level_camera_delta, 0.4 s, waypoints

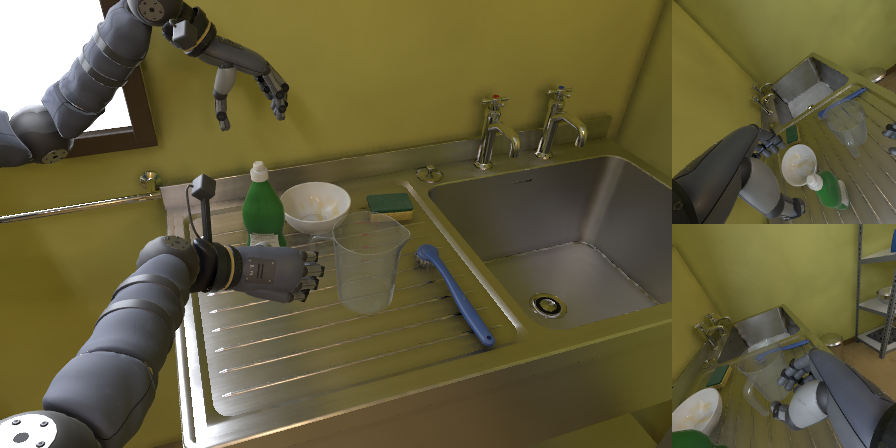R -63 516 607, 19 59 78, 97 0 -24, 22, tips 15 28 124, 21 65 125, 4 65 125, -13 66 122, -28 68 109. L -136 359 776, 5 100 2, -92 5 -38, 76, tips 14 -1 124, 21 -92 126, 4 -92 125, -12 -93 122, -27 -91 109. Camera 669, 0 60 80, 100 0 0

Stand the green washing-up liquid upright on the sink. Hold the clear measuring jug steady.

R498494494500500500500t500499500i500500500m500500500r500500500l500499500 L500491500500500500501t500500500i500500500m500501500r500500500l499497499
